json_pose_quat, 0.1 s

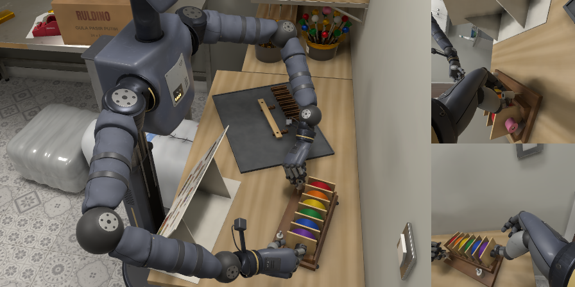R 537 -277 188, 15 80 -58, 98 -6 17, 22, tips 15 21 124, 15 73 125, 6 44 74, -10 40 66, -21 39 59. L 501 36 87, 40 -29 -87, 57 82 -1, 7, tips 15 -31 124, 16 -60 125, 6 -45 64, -10 -43 58, -22 -41 52. Base. Camera 595 -914 1170, -27 67 -69, 94 33 -4
{"right": {"position": [0.537, -0.277, 0.188], "rotation": [0.256, -0.620, -0.635, -0.383], "gripper": 0.022, "thumb": [0.015, 0.021, 0.124], "index": [0.015, 0.073, 0.125], "middle": [0.006, 0.044, 0.074], "ring": [-0.010, 0.040, 0.066], "little": [-0.021, 0.039, 0.059]}, "left": {"position": [0.501, 0.036, 0.087], "rotation": [0.241, 0.289, 0.923, -0.083], "gripper": 0.007, "thumb": [0.015, -0.031, 0.124], "index": [0.016, -0.060, 0.125], "middle": [0.006, -0.045, 0.064], "ring": [-0.010, -0.043, 0.058], "little": [-0.022, -0.041, 0.052]}, "base": [0.000, 0.000, 0.000]}

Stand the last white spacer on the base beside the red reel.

{"right": {"thumb": [0.015, 0.020, 0.124]}, "left": {"position": [0.501, 0.035, 0.065], "rotation": [0.240, 0.289, 0.923, -0.082], "gripper": 0.000, "thumb": [0.016, -0.038, 0.122], "index": [0.017, -0.054, 0.123], "ring": [-0.010, -0.043, 0.057], "little": [-0.021, -0.041, 0.052]}}
